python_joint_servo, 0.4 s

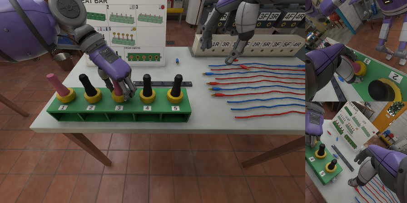R joints 117 50 -42 124 80 -102 44, 465 -150 1036, 0 0 -100, 93 37 0, 59, tips 15 10 124, 24 84 125, 6 84 125, -10 40 66. L joints 128 46 -90 97 127 -78 -70, 466 106 893, 1 0 -100, 48 88 0, 44, tips 15 -16 124, 24 -75 125, 6 -75 125, -10 -42 56. Torso joints 294. Base. Head 0 50. Camera 198 0 1171, 64 0 -77, 0 -100 0
right.servo_j([2.036, 0.874, -0.741, 2.171, 1.402, -1.787, 0.763])
right.gripper.move(0.059)
right.move_thumb(0.015, 0.010, 0.124)
right.move_index(0.024, 0.084, 0.125)
right.move_middle(0.006, 0.084, 0.125)
right.move_ring(-0.010, 0.040, 0.066)
left.servo_j([2.240, 0.806, -1.570, 1.700, 2.220, -1.362, -1.228])
left.gripper.move(0.044)
left.move_thumb(0.015, -0.016, 0.124)
left.move_index(0.024, -0.075, 0.125)
left.move_middle(0.006, -0.075, 0.125)
left.move_ring(-0.010, -0.042, 0.056)
torso.move(0.294)
base.move(0.000, 0.000, 0.000)
head.move(0.001, 0.874)

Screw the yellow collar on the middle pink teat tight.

right.servo_j([2.035, 0.876, -0.740, 2.171, 1.403, -1.786, 0.763])
right.gripper.move(0.060)
right.move_ring(-0.010, 0.041, 0.065)
left.servo_j([2.228, 0.752, -1.556, 1.641, 2.237, -1.466, -1.342])
left.gripper.move(0.029)
left.move_thumb(0.017, -0.040, 0.119)
left.move_index(0.023, -0.063, 0.123)
left.move_middle(0.006, -0.064, 0.122)
left.move_ring(-0.010, -0.041, 0.057)
